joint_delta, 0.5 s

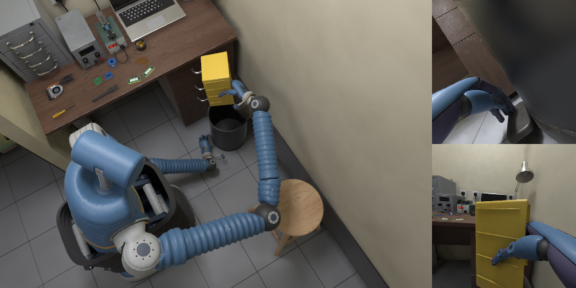R joints 84 14 -69 87 117 -50 -8, 682 264 756, -56 49 -67, 36 87 34, 0, tips 15 34 145, 23 50 144, 5 46 140, -11 41 136. L joints 22 4 -20 51 -73 -84 135, 590 378 37, 28 61 -74, -6 -76 -65, 0, tips 15 -50 141, 23 -46 142, 5 -50 143, -11 -42 137. Torso joints 132. Camera 339 -466 2155, 13 34 -93, 87 -49 -6

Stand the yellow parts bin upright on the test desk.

R619534443591359524574500t496528494i496480491m500497499r501496498 L478509503561503490463500t500509501i499501500m501504499r500499500
